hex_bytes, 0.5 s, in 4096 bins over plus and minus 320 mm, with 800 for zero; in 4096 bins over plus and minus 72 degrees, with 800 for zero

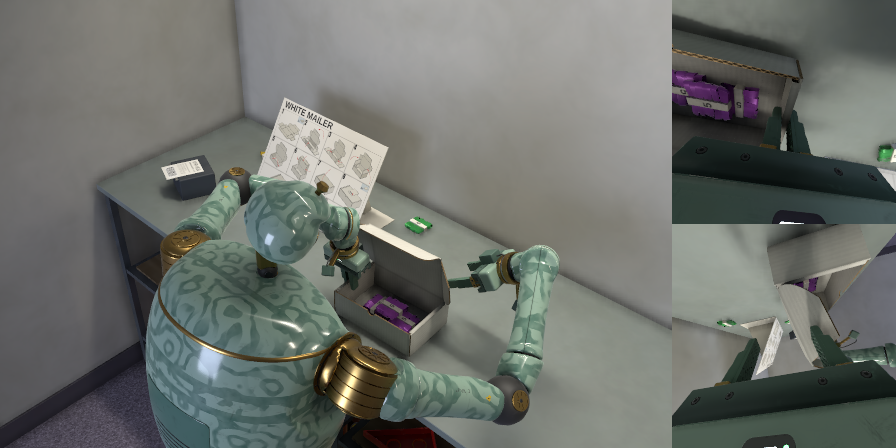R 285 1057 1225, -61 58 54, -67 -2 -74, 71. L 32 1172 1328, 12 98 13, -74 0 67, 9. Base. Camera 2053, 0 60 80, 100 1 0

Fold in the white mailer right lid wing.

7417F890C7F47FD7FBB68800800800800800800FFB800800800
